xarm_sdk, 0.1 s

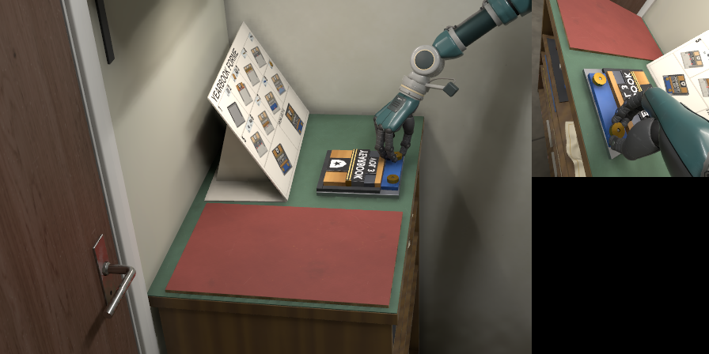R 365 -434 37, -1 -1 -100, 82 57 -1, 17, tips 14 30 125, 24 61 125, 7 64 125, -10 40 65, -21 39 58. Base. Camera 476 1348 1096, 9 -85 -52, -99 -6 -9
arm.set_servo_cartesian([364.9, -434.0, 36.9, -179.4, 0.0, 124.9])
arm.set_gripper_position(154)
arm.move_thumb(14.0, 30.1, 124.6)
arm.move_index(23.8, 61.4, 125.5)
arm.move_middle(6.5, 63.6, 125.5)
arm.move_ring(-9.5, 40.0, 64.6)
arm.move_little(-21.1, 39.4, 58.4)
base.move(0.0, 0.0, 0.0)

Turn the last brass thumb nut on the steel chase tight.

arm.set_servo_cartesian([364.8, -435.4, 36.6, -179.6, 0.4, 110.9])
arm.set_gripper_position(14)
arm.move_thumb(17.0, 48.1, 118.6)
arm.move_index(22.9, 54.5, 122.6)
arm.move_middle(6.2, 53.7, 121.6)
arm.move_ring(-9.5, 40.0, 61.6)
arm.move_little(-20.5, 39.9, 56.5)
